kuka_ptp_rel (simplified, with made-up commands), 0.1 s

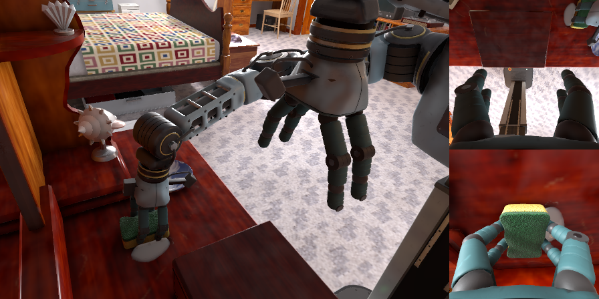R joints 71 39 -79 58 -106 72 114, 624 -326 23, 18 -2 -98, 8 100 0, 49, tips 19 -32 132, 19 33 131, -19 33 132, -19 -33 132. L joints 111 -6 -87 59 -72 101 -23, 467 -82 308, 0 0 -100, 0 -100 0, 112, tips 19 66 131, 19 -66 131, -19 -66 131, -19 66 131. Torso joints 712. Camera 714 124 519, -43 -71 -55, -87 48 6

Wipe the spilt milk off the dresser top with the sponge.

R: PTP_REL {A1 0.12, A2 -1.51, A3 -0.22, A4 0.13, A5 -0.59, A6 0.30, A7 1.70}
R: GRIP(33.6)
